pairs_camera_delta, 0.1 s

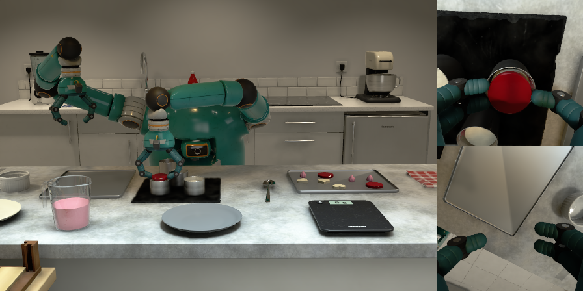R -461 -73 1632, 2 98 20, -83 12 -54, 55, tips 0 -36 135, 12 36 135, -12 36 135. L -172 98 1498, 0 98 20, -100 0 4, 45, tips 0 32 130, 12 -30 130, -12 -30 130. Base. Camera 448, -1 -98 -21

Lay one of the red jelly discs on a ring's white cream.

R: grip=-1 thumb thumb_x=+0 thumb_y=+0 thumb_z=+0 index index_x=+0 index_y=+0 index_z=+0 middle middle_x=+0 middle_y=+0 middle_z=+0 | L: position x=+0 y=-1 z=-1 grip=-1 thumb thumb_x=+0 thumb_y=+0 thumb_z=+0 index index_x=+0 index_y=+1 index_z=+0 middle middle_x=+0 middle_y=+1 middle_z=+0 | base forward=+0 left=+0 turn_left=+0.0
